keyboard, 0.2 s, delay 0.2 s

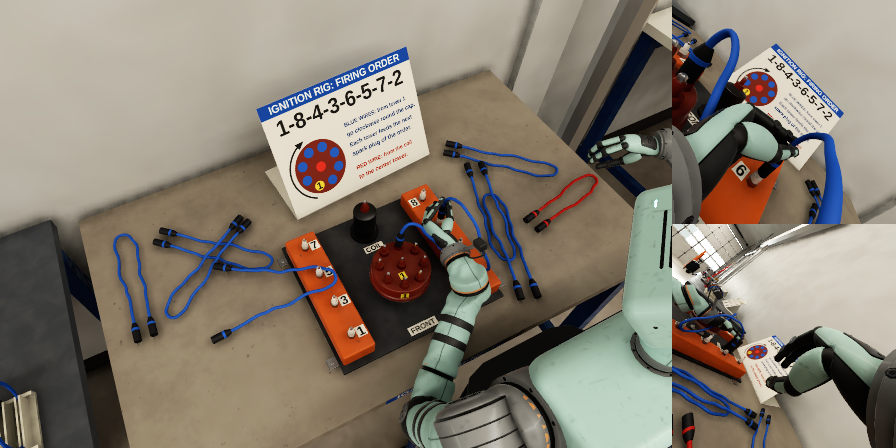R 548 839 726, -69 72 7, -72 -69 3, 22, tips 13 22 105, 20 57 106, 5 57 105. L 218 917 676, 33 -3 94, 94 -4 -33, 0, tips 13 -32 105, 21 -43 106, 5 -45 107. Base. Camera 1052, -2 83 56, 100 3 0

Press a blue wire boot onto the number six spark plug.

L> d3 f2 w1 thumb 3 -20 -13 index -4 9 -5 middle -1 10 -6
